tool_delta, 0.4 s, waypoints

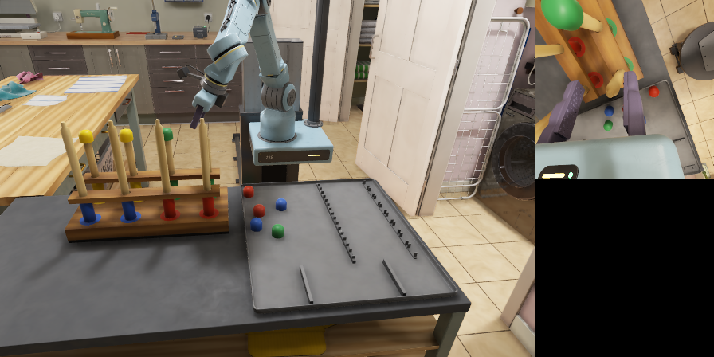R -181 343 942, -44 90 6, 13 0 99, 47. Base. Camera 1478, 1 49 87, 100 -1 0

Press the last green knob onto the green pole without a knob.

R354468497501500499500 B500500500
